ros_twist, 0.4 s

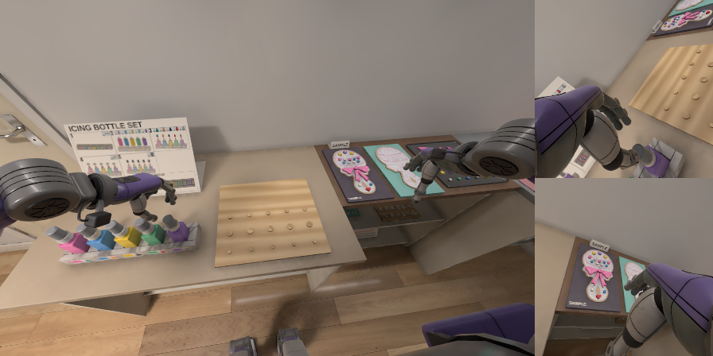R 332 -450 1062, 0 0 -100, 88 -48 0, 96, tips 15 -12 123, 21 106 124, 4 106 125, -13 107 122. L 373 222 1031, 0 0 -100, -86 52 0, 40, tips 16 -18 124, 25 -73 126, 7 -74 125, -11 -42 60. Base. Camera 84 -12 1430, 65 -10 -75, -15 -99 0

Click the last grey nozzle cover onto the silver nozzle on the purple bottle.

right_twist: {linear: {x: 0.000, y: 0.000, z: 0.000}, angular: {x: 0.00, y: 0.00, z: 0.00}}
right_gripper: {position: 0.096}
right_thumb: {thumb_x: 0.000, thumb_y: 0.000, thumb_z: 0.000}
right_index: {index_x: 0.000, index_y: 0.000, index_z: 0.000}
right_middle: {middle_x: 0.000, middle_y: 0.000, middle_z: 0.000}
right_ring: {ring_x: 0.000, ring_y: 0.000, ring_z: 0.000}
left_twist: {linear: {x: -0.040, y: -0.100, z: 0.096}, angular: {x: 0.00, y: 0.01, z: -0.10}}
left_gripper: {position: 0.046}
left_thumb: {thumb_x: -0.003, thumb_y: -0.002, thumb_z: 0.000}
left_index: {index_x: 0.000, index_y: 0.000, index_z: 0.000}
left_middle: {middle_x: 0.000, middle_y: 0.000, middle_z: 0.000}
left_ring: {ring_x: 0.000, ring_y: -0.001, ring_z: 0.004}
cmd_vel: {linear: {x: 0.000, y: 0.000}, angular: {z: 0.000}}
